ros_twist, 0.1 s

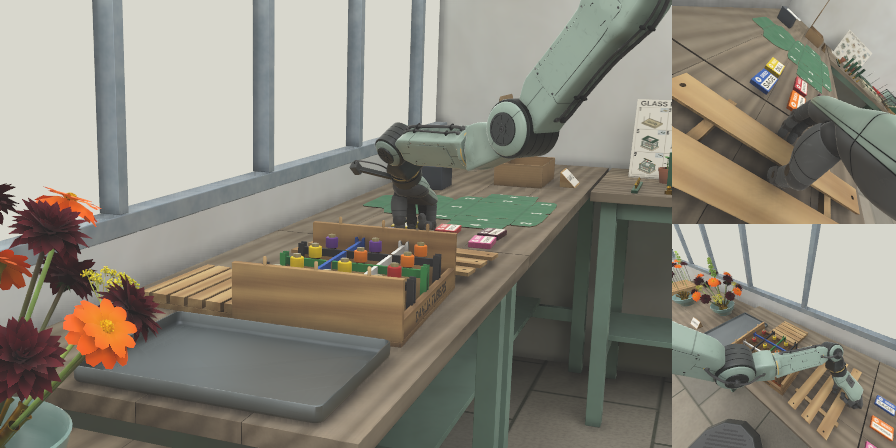R 290 -649 26, 0 0 -100, -59 -80 0, 54, tips 19 19 149, 31 92 150, 8 93 150, -13 48 80. Base. Camera 776 1284 467, -16 -97 -20, -99 16 1

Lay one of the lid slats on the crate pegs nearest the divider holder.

twist: {linear: {x: 0.000, y: 0.000, z: 0.000}, angular: {x: 0.00, y: 0.00, z: 0.00}}
gripper: {position: 0.052}
thumb: {thumb_x: -0.001, thumb_y: 0.032, thumb_z: 0.000}
index: {index_x: 0.000, index_y: -0.020, index_z: 0.000}
middle: {middle_x: 0.000, middle_y: -0.020, middle_z: 0.000}
ring: {ring_x: 0.000, ring_y: 0.000, ring_z: 0.000}
cmd_vel: {linear: {x: 0.000, y: 0.000}, angular: {z: 0.00}}
